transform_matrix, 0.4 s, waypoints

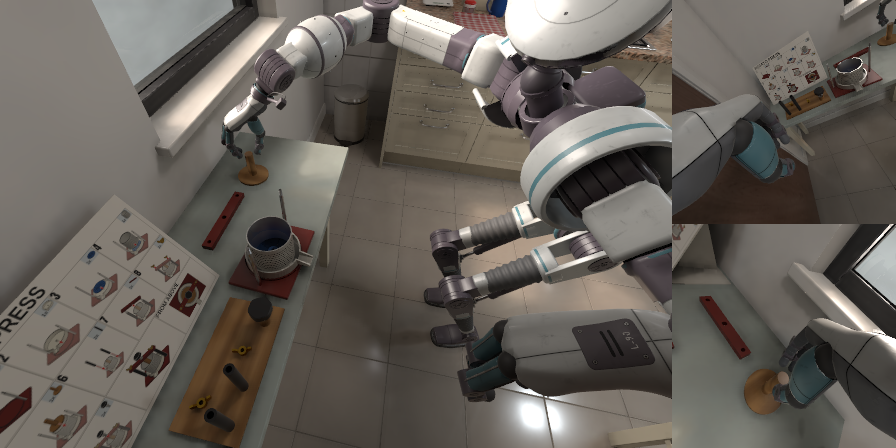R 862 -148 109, 0 0 -100, 96 26 0, 34, tips 22 31 153, 30 85 154, 6 85 154. L 385 543 331, 0 0 -100, -100 0 0, 28, tips 21 -34 153, 30 -82 155, 6 -82 154. Base. Camera 587 640 715, -1 -64 -77, -100 -2 2
right matrix: -0.263 0.965 0.001 0.862 0.965 0.263 -0.001 -0.148 -0.001 0.000 -1.000 0.109; gripper: 0.034; thumb: 0.022 0.031 0.153; index: 0.030 0.085 0.154; middle: 0.006 0.085 0.154
left matrix: 0.000 -1.000 0.000 0.385 -1.000 0.000 0.000 0.543 0.000 0.000 -1.000 0.331; gripper: 0.028; thumb: 0.021 -0.034 0.153; index: 0.030 -0.082 0.155; middle: 0.006 -0.082 0.154
base: 0.000 0.000 0.000

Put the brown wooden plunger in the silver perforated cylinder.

right matrix: -0.263 0.965 0.001 0.862 0.965 0.263 -0.001 -0.148 -0.001 0.001 -1.000 0.079; gripper: 0.035; thumb: 0.022 0.030 0.153; middle: 0.006 0.086 0.154
left gripper: 0.027; thumb: 0.022 -0.034 0.153
